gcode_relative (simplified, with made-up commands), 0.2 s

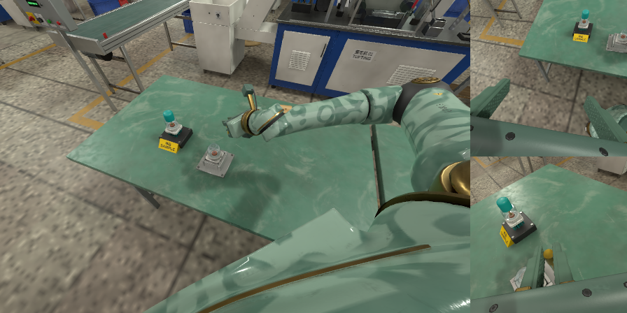R 531 -200 184, 81 20 -55, 24 -97 0, 13. L 340 354 428, 65 -21 -73, -59 -74 -32, 110. Base. Head -26 54. Camera 126 -31 583, 53 -25 -81, -43 -90 0

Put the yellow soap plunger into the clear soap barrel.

T1 G91 G1 X-5.6 Y32.2 Z-1.7 A0.0 B0.0 C0.0 S0.0
